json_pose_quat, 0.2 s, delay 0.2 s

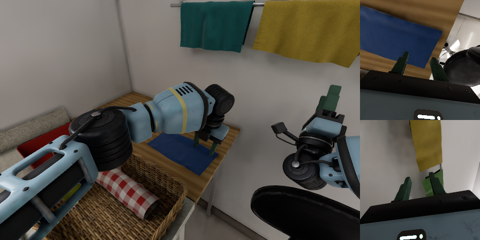R 604 -300 1205, 72 -33 62, -56 26 79, 45. L 602 1 970, 6 11 -99, -41 -90 -12, 54. Base. Head 10 35. Camera 169 15 1391, 81 14 -57, 17 -99 0
{"right": {"position": [0.604, -0.300, 1.205], "rotation": [0.757, 0.368, 0.238, 0.484], "gripper": 0.045}, "left": {"position": [0.602, 0.001, 0.970], "rotation": [0.058, -0.975, 0.212, -0.017], "gripper": 0.054}, "base": [0.000, 0.000, 0.000], "head": [0.173, 0.610]}

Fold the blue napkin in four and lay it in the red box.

{"left": {"position": [0.599, -0.004, 0.951], "rotation": [0.058, -0.972, 0.226, -0.017]}, "head": [0.172, 0.607]}
